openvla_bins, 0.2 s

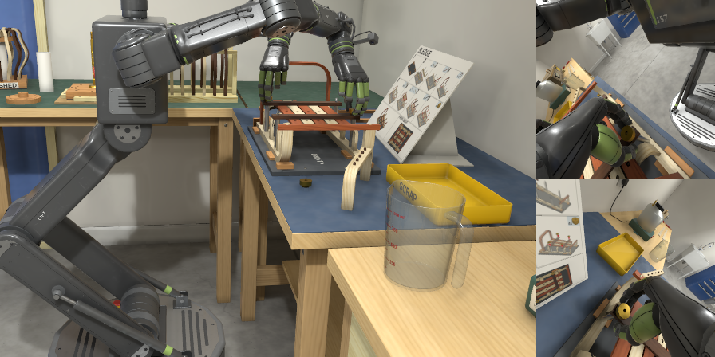R 221 -181 1448, -4 94 33, 33 32 -89, 34, tips 15 22 124, 24 71 125, 6 71 126, -10 40 66, -21 39 59. L -2 -233 1571, -4 94 33, 17 -31 93, 33, tips 15 -22 125, 24 -70 125, 7 -71 125, -10 -40 66, -21 -39 60. Base. Camera 1264, 4 -94 -33

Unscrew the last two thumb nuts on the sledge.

128 128 128 127 148 135 90 128 128 128 128 128 128 128 128 128 128 128 128 128 128 128 128 129 128 127 148 135 87 128 128 128 128 128 128 128 128 128 128 128 128 128 128 128 128 128 128
